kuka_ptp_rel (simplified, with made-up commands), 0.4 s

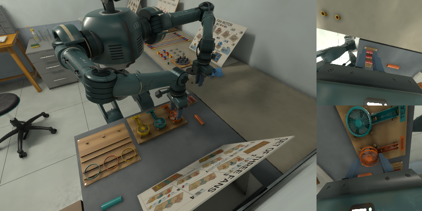R joints 90 6 -105 91 -90 75 13, 406 46 54, 0 1 -100, -95 31 0, 54. L joints 112 68 -123 125 -90 74 130, 361 284 91, 0 -1 -100, 97 -25 0, 19. Torso joints 377. Base. Camera 730 -356 592, -54 48 -69, 67 74 -2

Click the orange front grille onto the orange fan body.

R: PTP_REL {A1 -0.94, A2 -0.12, A3 -0.74, A4 -0.44, A5 -0.87, A6 -0.82, A7 0.16}
R: GRIP(47.7)
